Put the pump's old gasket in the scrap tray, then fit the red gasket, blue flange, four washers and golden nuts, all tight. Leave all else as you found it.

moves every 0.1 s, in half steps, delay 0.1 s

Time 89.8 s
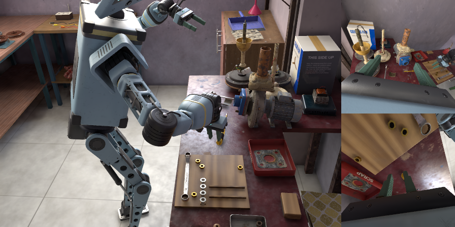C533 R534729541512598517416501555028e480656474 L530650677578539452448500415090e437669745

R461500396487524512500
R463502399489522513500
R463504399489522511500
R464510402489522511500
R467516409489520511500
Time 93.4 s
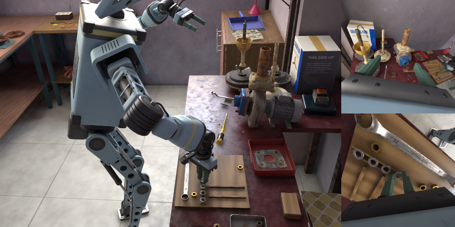C533 R519748504500600500436500577022e471644469 L530650677578539452448500415090e437669745

hold
hold
hold
R500474500
R499448502
R505436509501498498500
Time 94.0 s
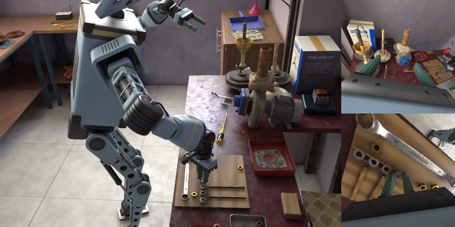C533 R519744503500600500436500576022e470639469 L530650677578539452448500415090e437669745

R513438520500496494500
R532452545498494484500
R549472571497490475500
R561486591497486469500
R565490597496484466500
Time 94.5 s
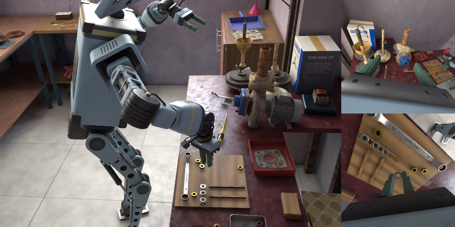C533 R527732515514599499431511572022e472642469 L530650677578539452448500415090e437669745

R565492597496486466500
R565490597496486466500
R562490600494486465500
R561488602494486465500
R555488601494486465500
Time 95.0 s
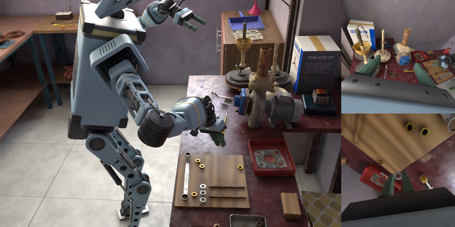C533 R544729542544590499429535561022e483668479 L530650677578539452448500415090e437669745

R549486603492488465500e544580567
R542486607491488464500
R535482606488490465500
R526480607487492467500
R519478609485492466500
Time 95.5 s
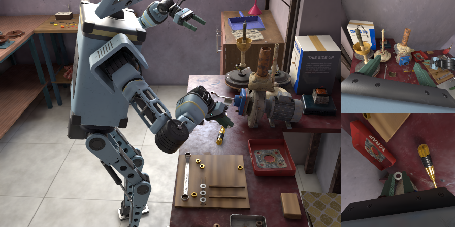C533 R556725570570571498439562550022e494688501 L530650677578539452448500415090e437669745

R513478608484494466500
R504476609483496467500e532538609
R496474608482498469500e530528613
R491474608482498469500e523524615
R487474609482500469500e516518616
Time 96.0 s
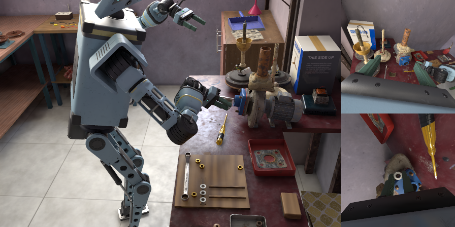C533 R558719600588546492459584536022e502699531 L530650677578539452448500415090e437669745

R486472606482500469500e512508617
R488474605481500471500e506500614
R496480597483500472500e501496606
R520494568487498480500e504490572
R547510534492498488500
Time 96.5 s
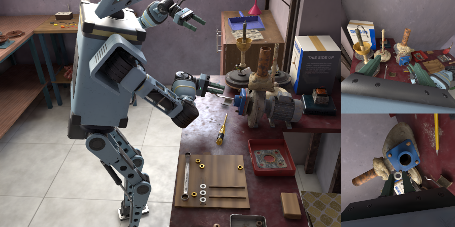C533 R557712629598517486486597520022e504698559 L530650677578539452448500415090e437669745

R555518507
R547518495
R528512494
hold
hold
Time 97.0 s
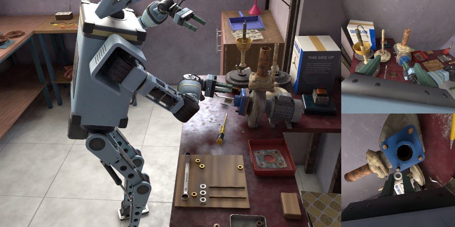C533 R566716629598515487488598519022e505697561 L530650677578539452448500415090e437669745

hold
R519504497
R535506494
R535506492
R526504495
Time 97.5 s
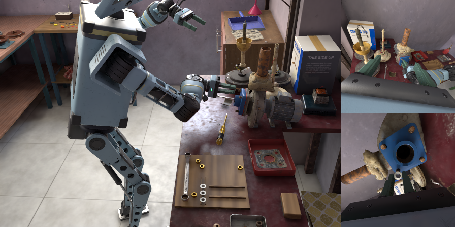C533 R572717628598515487488597519022e506696561 L530650677578539452448500415090e437669745

R514502497
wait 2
R500500500
hold
R504500500
R509500499
R509500499
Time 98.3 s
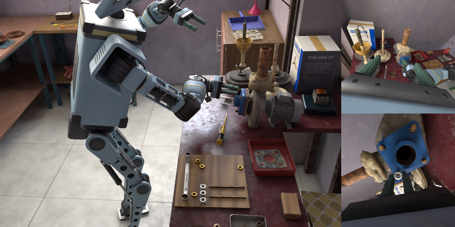C533 R574717628598515487488597519022e506696561 L530650677578539452448500415090e437669745

R509502499
R509502499
R509502499
R509502499
R509502499
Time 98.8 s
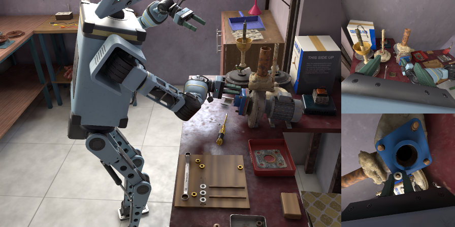C533 R577717628598515487488597519022e506695561 L530650677578539452448500415090e437669745

hold
hold
R502500501500500500510
R502500501500500500506
hold
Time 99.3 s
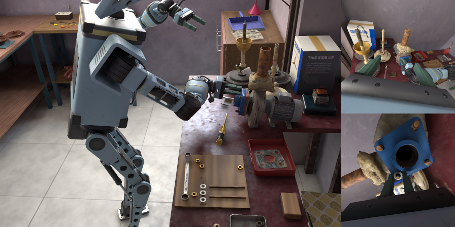C533 R578717628598515487488597519031e506695561 L530650677578539452448500415090e437669745

hold
hold
hold
R478496502
R453490505e496504494
R437488507e493508495
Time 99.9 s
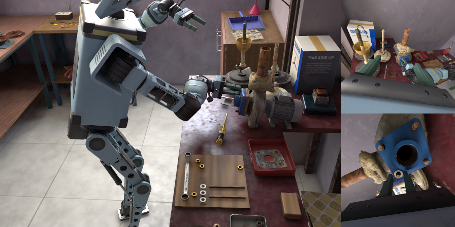C533 R573716628598515487488597519028e506696561 L530650677578539452448500415090e437669745

R437486503501502503500e491510494
R443494486506504511500
R458496466513508520500
R477504450516510526500
R493506441519510529500
